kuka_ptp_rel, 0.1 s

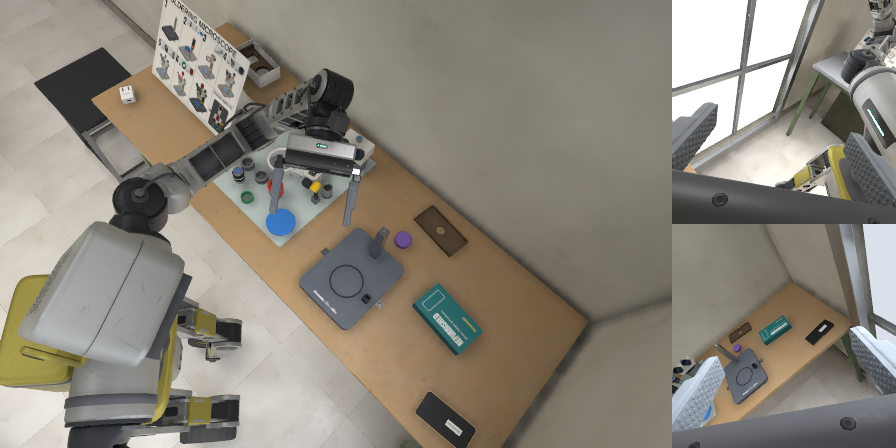R joints 83 134 -30 122 -32 67 1, 238 -362 597, 83 36 -43, 27 -93 -24, 110. L joints 75 47 -27 97 -42 90 -30, 365 143 562, -20 -92 -35, -98 19 6, 110. Torso joints 455. Base. Camera 343 -166 1170, 9 42 -90, 100 -7 7

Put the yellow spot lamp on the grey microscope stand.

R: PTP_REL {A1 0.13, A2 0.06, A3 -0.04, A4 -0.01, A5 0.05, A6 0.09, A7 -0.04}
L: PTP_REL {A1 0.01, A2 0.04, A3 0.04, A4 0.13, A5 0.03, A6 -0.06, A7 0.08}
SET_base({forward 13.4, left 0.3, turn_left 3.63})
